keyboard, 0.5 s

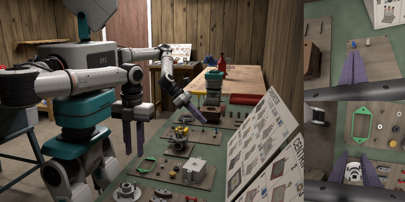R -69 384 732, 0 100 0, 93 0 -36, 31. L 232 423 1093, 66 71 -26, -36 0 -93, 1. Base. Camera 480, -1 28 96, 100 3 0

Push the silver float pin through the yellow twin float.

L> a2 r77 s2 k1 q1 j1 x1
